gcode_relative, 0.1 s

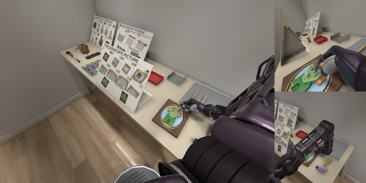R 300 -404 64, 40 72 -57, 88 -48 0, 3, tips 13 27 104, 13 47 105, 6 37 59, -9 34 52, -18 33 48. Base. Camera 121 -39 552, 60 -30 -74, -45 -89 0

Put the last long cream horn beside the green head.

G91 G1 X-0.2 Y0.1 Z-1.1 A0.0 B0.0 C0.0 S0.0
